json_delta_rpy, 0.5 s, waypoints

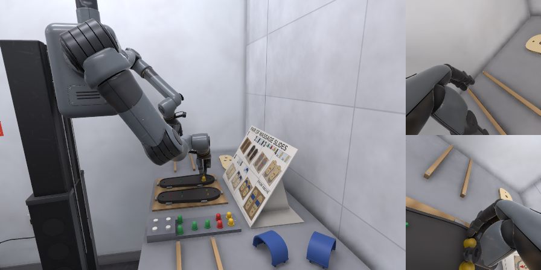R 440 186 40, 0 1 -100, 40 92 1, 19, tips 16 29 123, 25 64 124, 6 65 125, -13 42 61. L 360 404 173, 0 0 -100, -40 -92 0, 96, tips 17 12 122, 29 -106 124, 6 -107 125, -13 -40 67. Base. Camera 174 -812 479, 26 94 -23, 96 -27 -3

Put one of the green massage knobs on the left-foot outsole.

{"right": {"position": {"x": -4.2, "y": -13.6, "z": 28.7}, "rotation": {"roll": 0.0, "pitch": 0.0, "yaw": 1.2}, "thumb": {"thumb_x": 0.1, "thumb_y": -0.4, "thumb_z": 0.0}, "index": {"index_x": -0.1, "index_y": 0.5, "index_z": 0.0}, "middle": {"middle_x": 0.0, "middle_y": -0.2, "middle_z": 0.0}, "ring": {"ring_x": 0.1, "ring_y": -1.5, "ring_z": 5.9}}, "left": {"position": {"x": 0.1, "y": -0.1, "z": 0.0}, "thumb": {"thumb_x": 0.1, "thumb_y": 0.1, "thumb_z": 0.2}, "index": {"index_x": -0.4, "index_y": -0.2, "index_z": 0.3}, "middle": {"middle_x": 0.0, "middle_y": -0.2, "middle_z": 0.0}, "ring": {"ring_x": -0.2, "ring_y": 0.1, "ring_z": -0.4}}, "base": {"forward": -0.1, "left": 0.0, "turn_left": 0.0}}
